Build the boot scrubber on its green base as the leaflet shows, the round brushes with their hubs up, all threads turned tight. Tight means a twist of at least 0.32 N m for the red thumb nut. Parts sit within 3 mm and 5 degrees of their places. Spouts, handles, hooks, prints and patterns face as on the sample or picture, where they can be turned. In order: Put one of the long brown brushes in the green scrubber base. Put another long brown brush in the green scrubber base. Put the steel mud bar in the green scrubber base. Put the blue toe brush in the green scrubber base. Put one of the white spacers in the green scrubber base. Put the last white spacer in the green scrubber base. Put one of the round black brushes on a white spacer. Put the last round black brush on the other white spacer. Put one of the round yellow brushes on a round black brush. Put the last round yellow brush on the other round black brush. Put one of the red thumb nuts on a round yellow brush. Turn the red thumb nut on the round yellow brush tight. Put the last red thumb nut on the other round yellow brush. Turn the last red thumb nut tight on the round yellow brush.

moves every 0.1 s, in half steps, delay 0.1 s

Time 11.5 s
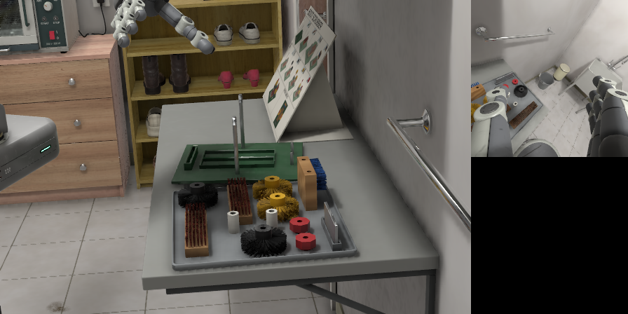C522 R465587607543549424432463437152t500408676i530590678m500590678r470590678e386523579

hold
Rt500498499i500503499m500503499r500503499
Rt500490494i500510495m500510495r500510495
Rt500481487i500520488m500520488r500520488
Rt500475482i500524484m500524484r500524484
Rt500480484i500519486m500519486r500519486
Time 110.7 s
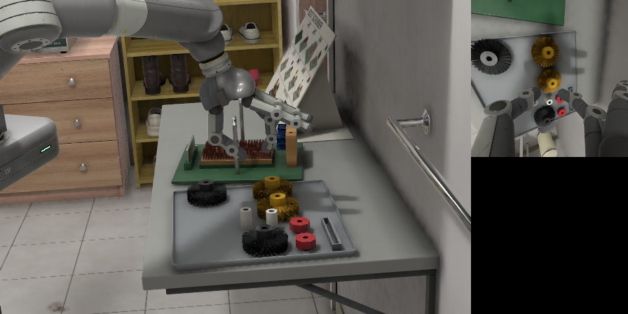C522 R501651621535594501593466485032t500471675i530622659m500527678r470625657e416564547

R489516465512534497500e475518472
R490516467513532495500e474516474
R489514469513532495500e476518474
R490514472512534497500e479522473
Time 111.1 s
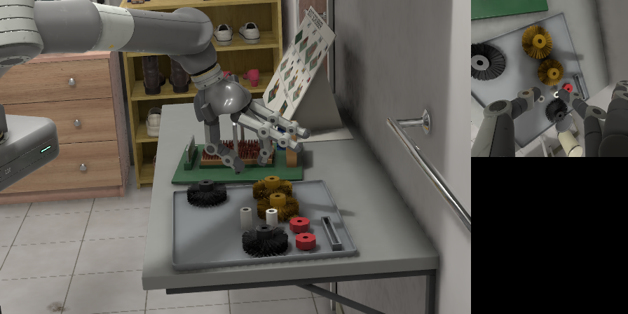C522 R499654613538592501584466458032t500471675i530622659m500527678r470625657e410568540

R492514474514534497500e479520478
R493514477515532496500e477520477
R492514479515532496500
R494514480515532496500
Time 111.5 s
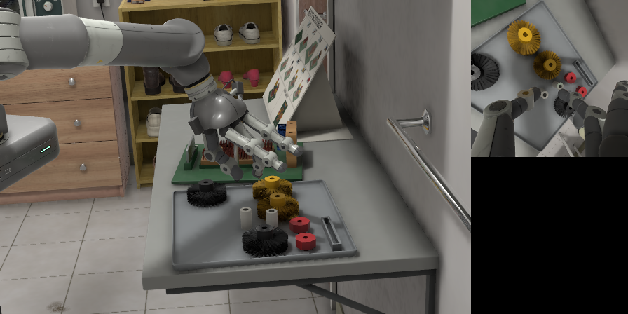C522 R497657607541591501569470434032t500471675i530622659m500527678r470625657e405573535

R495516482515532496500
R496514485515532496500
R495514487515534496500
R496514489515532496500e491530485
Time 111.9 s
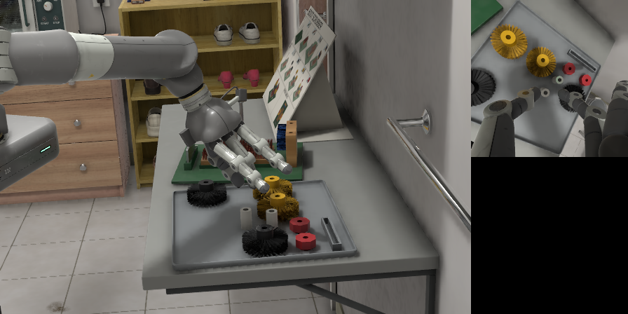C522 R496660603544590501549477416032t500471675i530622659m500527678r470625657e401578531

R497514492515532496500e492534483
R499514493517532496500
R497514497517530496500
R498512499513524495500
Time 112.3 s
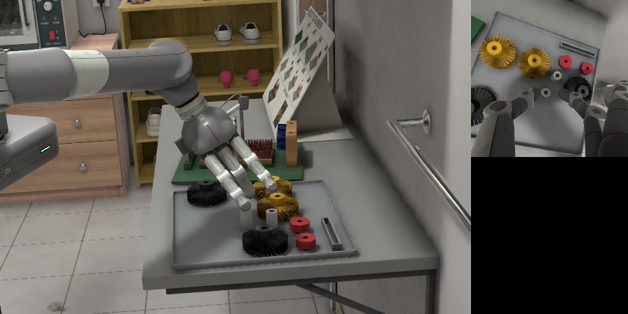C522 R496663602547588501526487404032t500471675i530622659m500527678r470625657e400585528

R500510500508516497500
R500508500504510500500
hold
hold
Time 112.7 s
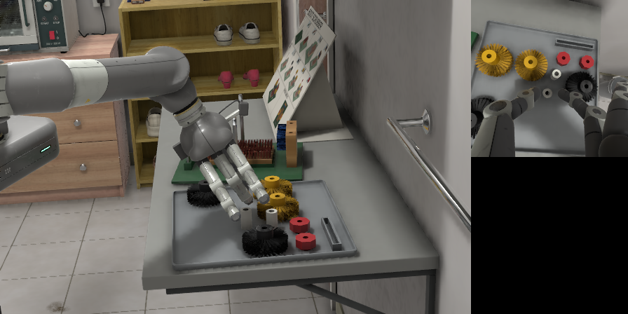C522 R496665602549587501514493401032t500471675i530622659m500527678r470625657e399589526

hold
R500506500
R500514500501500498500
R500522500
R500526500
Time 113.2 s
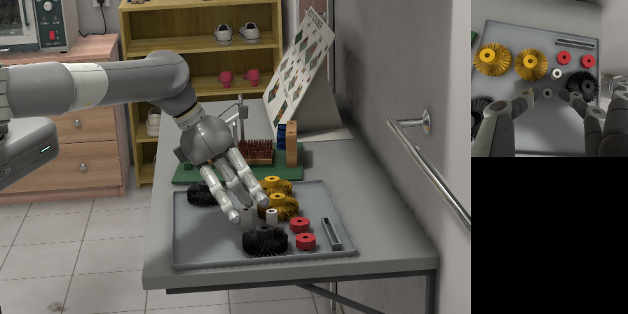C522 R496667602549587501514493401032t500471675i530622659m500527678r470625657e399590526

R499528502500498500500
R499528502
R500522500
R500516500
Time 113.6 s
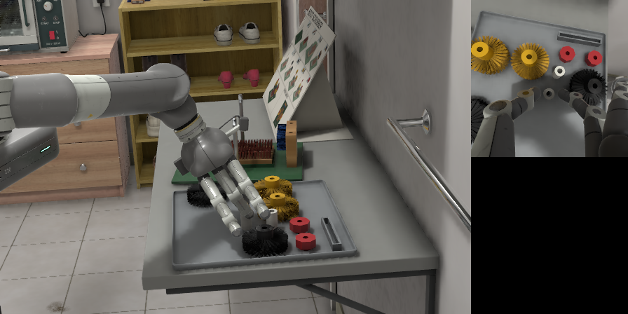C522 R496674602549587502515493401032t500471675i530622659m500527678r470625657e400593526

R500508500
hold
hold
Rt500503500i500503498m500496500
Rt500510500m500495500
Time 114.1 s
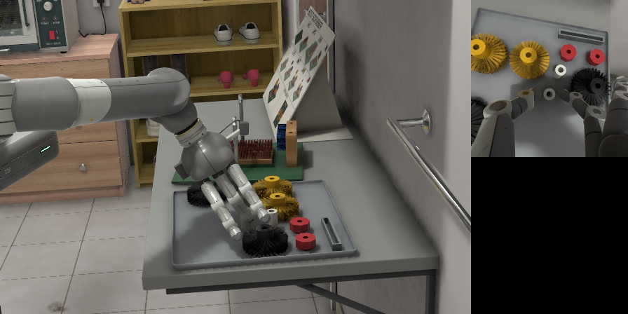C522 R496675602549587502515493401032t500471675i530622659m500527678r470625657e401594526

Rm500495500
Rt500504500m500495500
Rt500503500m500495500
Rt500502499m500495498r500499501
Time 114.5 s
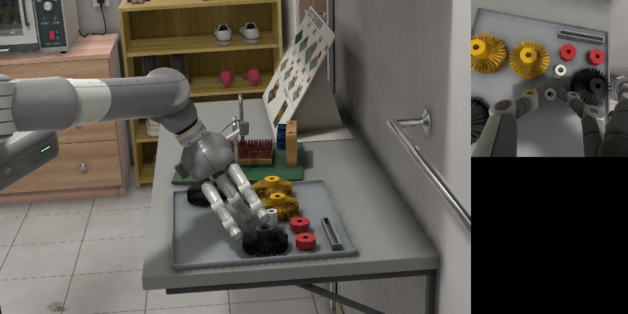C522 R496675602549587501515493401019t500479676i530624657m500522679r470625657e401594526

Rt500508497i500494505m500488495r500494505
Rt500513495i500493506m500481492r500493506
Rt500514495i500492506m500480492r500492506
Ri500492506m500480492r500492506
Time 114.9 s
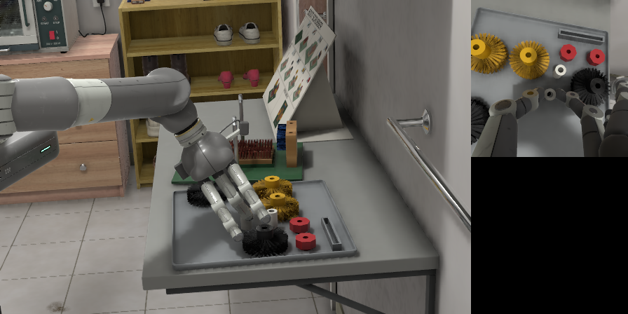C522 R496675602549587501515493401016t500480675i530619661m500519678r470619661e401594526

Ri500492506m500479492r500492506
R500490500i500492505r500492505
R499478502i500492505r500492505
R499460513500498500500i500492505r500492505
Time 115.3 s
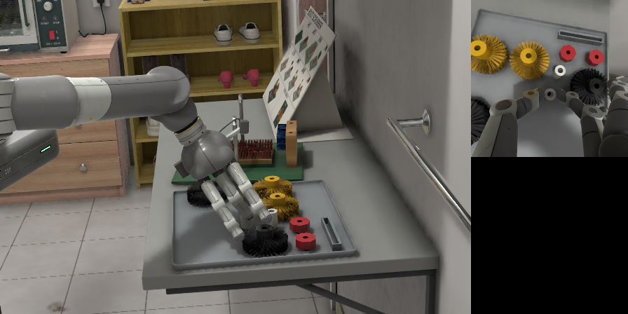C522 R496674602549587501515493401015t500481675i530609668m500519678r470609668e400594526

R499446528500494500500i500492505r500492505
R497438551500494500500i500492505r500492505e521472516
R496434570500494500500i500492504r500492504
R495438581500494500500
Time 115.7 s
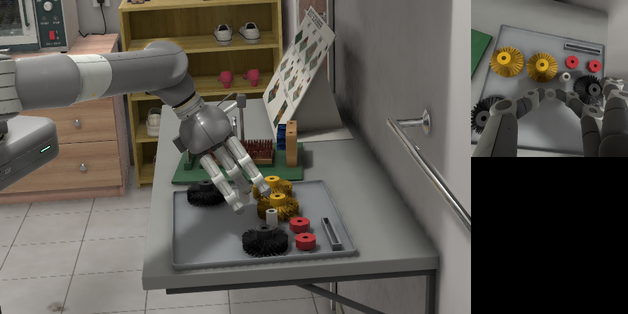C522 R495661610549587503519493402015t500481675i530600674m500519678r470600674e402588528

R495442585
R495446587499496502500i500498501r500498501
R494448589
R493452591500496500500e555472554
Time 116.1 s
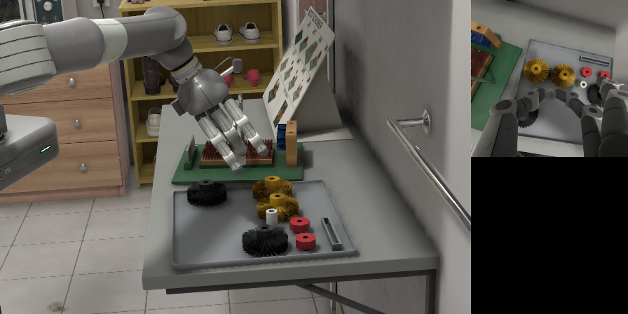C522 R494649629549587504522493403015t500481675i530596676m500519678r470596676e413579537

R495452592
R495456592502496501500
R496456594502494501500
R494462593500494500500
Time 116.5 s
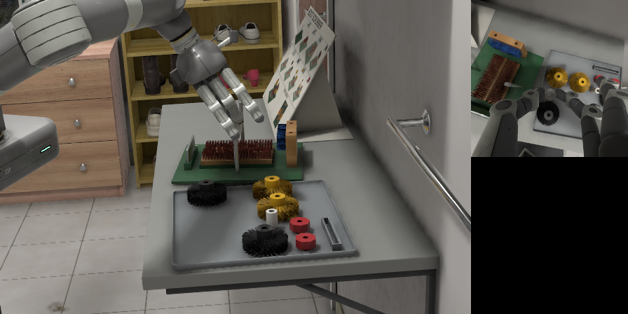C522 R492638650548587506524493403015t500481675i530595676m500519678r470595676e425572551

R494472589501494498500e543482567
R494488574501494498500e538498554
R497504556500494500500
R499516532
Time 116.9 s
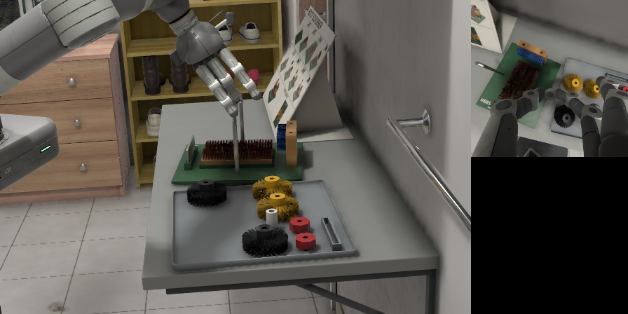C522 R491634668548587508528492404015t500481675i530595676m500519678r470595676e434567565

R499518513503496499500
R499512502
hold
hold
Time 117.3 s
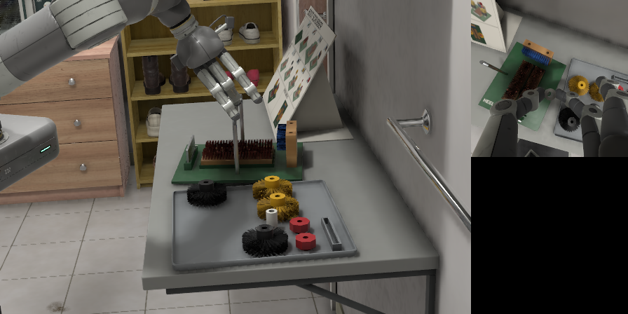C522 R491637671548587509531493405015t500481675i530595676m500519678r470595676e437569568

hold
hold
R500502500
R499506502497500501500
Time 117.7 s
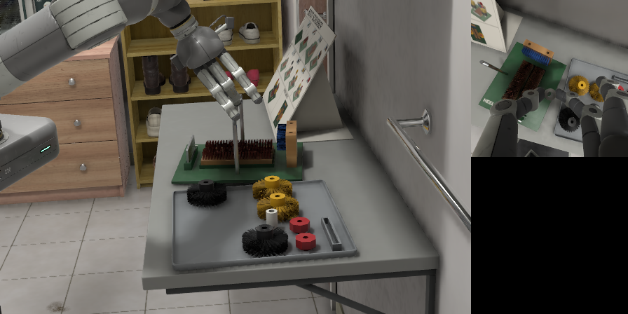C522 R491637671548587510531493405015t500481675i530595676m500519678r470595676e437569568

R499508502
R499508502
R500508500
R500508500
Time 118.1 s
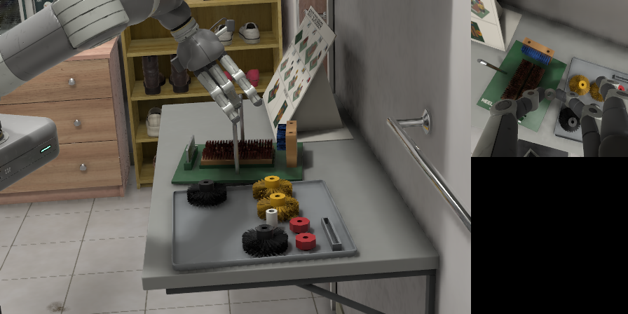C522 R491639671548587508531492405015t500481675i530595676m500519678r470595676e438569569

R500508500
R500508500
hold
hold
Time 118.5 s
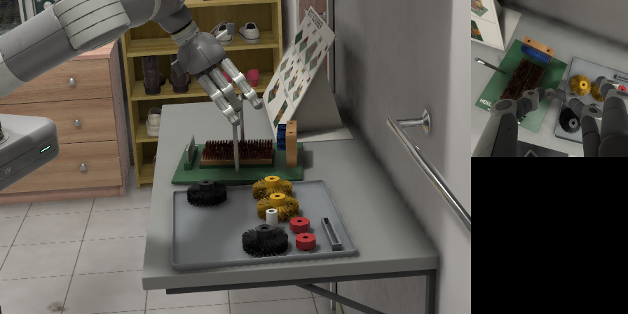C522 R491640671548587508531492405015t500481675i530595676m500519678r470595676e438570569

hold
R500508500
R500522500
R500542500
R500556500
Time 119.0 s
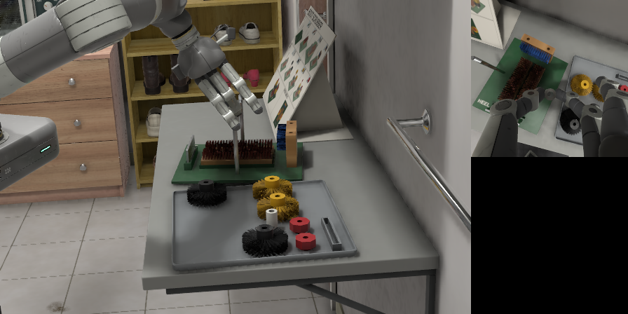C522 R491644671548587508531492405015t500481675i530595676m500519678r470595676e439571569

R500568500e518538499
R500574500e520544500
R500576500
R497572501
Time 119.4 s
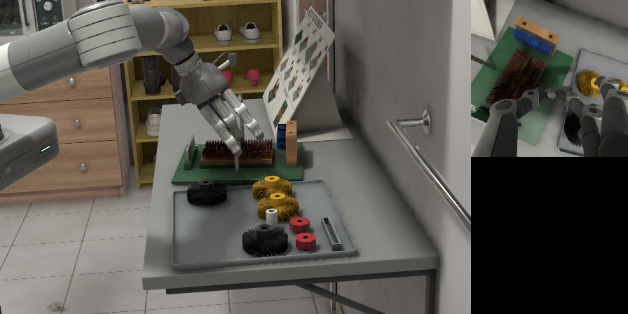C522 R491659671548587508531492405015t500481675i530595676m500519678r470595676e442579570

R497560501
R501546498
R501532498
R500518500
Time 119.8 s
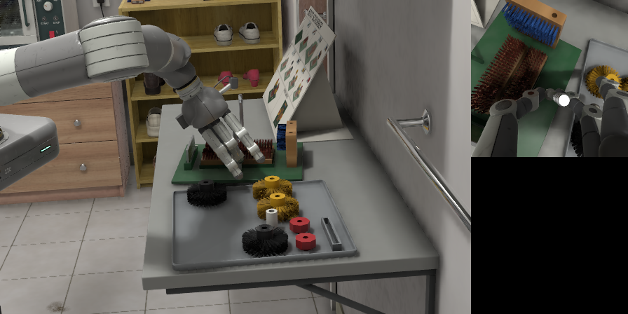C522 R491672671548587508531492405015t500481675i530595676m500519678r470595676e445585571

hold
R498502499
hold
R500500500
Rt500510497m500484494
Rt500503499m500494498
Rt500499500m500501500
Rt500498500m500502500
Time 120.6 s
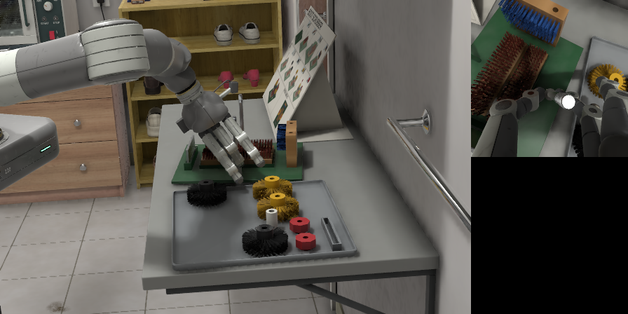C522 R491674671548587509531492405017t500480675i530595676m500521678r470595676e446586571

Rt500497500m500503500
Rt500496500m500504500
Rt500494500i500515492m500504500r500514492
Ri500519489m500502500r500519489
Ri500519489m500501500r500520488
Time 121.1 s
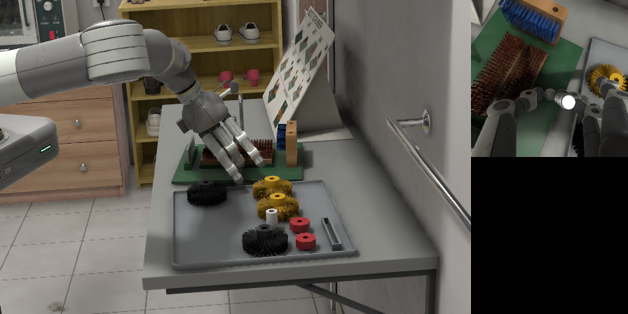C522 R491674671548587508531492405025t500476675i530598675m500525678r470597675e446586571

Ri500516489r500517488
Ri500511491r500511491
Ri500507494r500507494
Ri500505496
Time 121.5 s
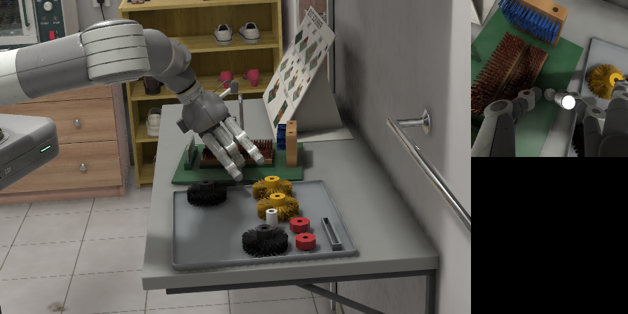C522 R491674671548587508531492405029t500473675i530620661m500525678r470620661e446586571

Rr500502498
hold
R500498500i500501499r500501499
R500490500
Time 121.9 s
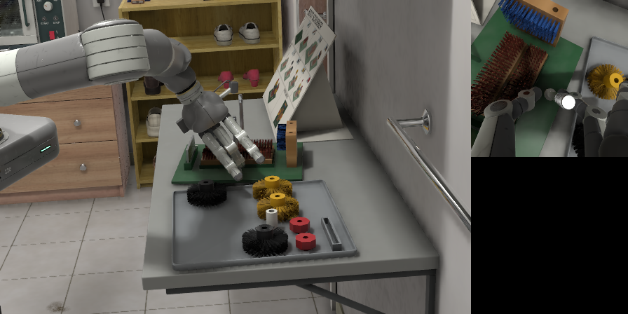C522 R491674671548587508531492405029t500473675i530624657m500525678r470624657e446586571

R500478500
R498460499
R500440500e487474490
R500426500
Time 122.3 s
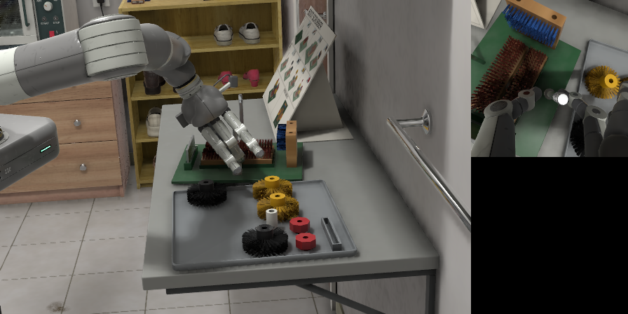C522 R491669671548587509531492405029t500473675i530625657m500525678r470625657e445583571

R501420498
R500416500
R500416500
R502418495502494501500e477472483
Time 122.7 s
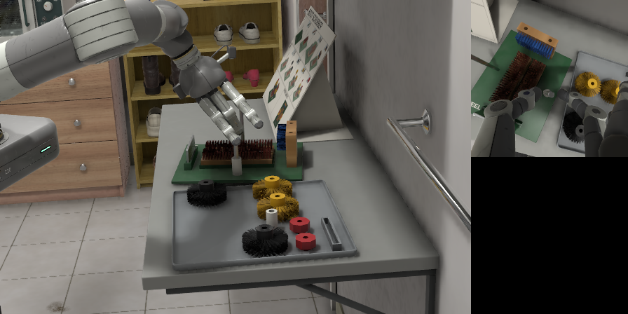C522 R491651671548587509531493405029t500473675i530625657m500525678r470625657e441575569

R505422483502486501500e471484466
R511440461500482500500e463494449
R513460440499480502500e458508436
R520486419501480503500
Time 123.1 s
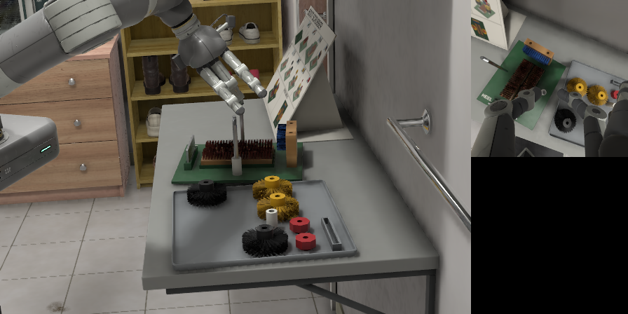C522 R492635667547587513539493408029t500473675i530625657m500525678r470625657e434570563

R524504406502482501500
R523520403500484500500
R522528405500486500500
R523534407500488500500e448546438
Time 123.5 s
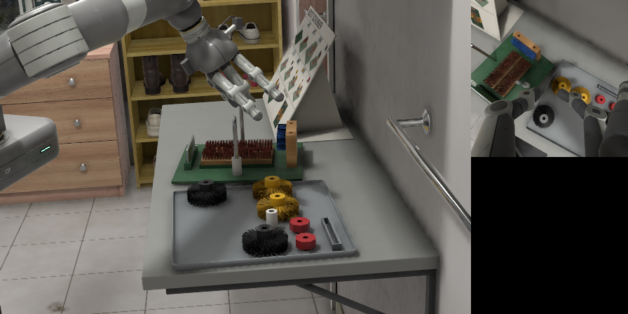C522 R496634648544588520552494415029t500473675i530625657m500525678r470625657e422576546

R521538407500490500500e451552443
R521540407501492498500
R522542409501492498500
R521544411500490500500
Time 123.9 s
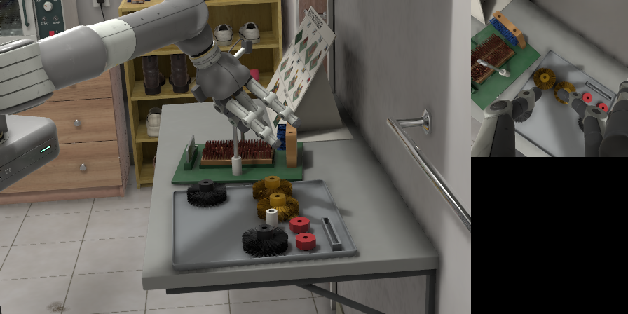C522 R501643627542587524559494419029t500473675i530625657m500525678r470625657e411587533

R521548413500490500500
R519550417500488500500e464548473
R517554420501486498500
R516554437501484498500
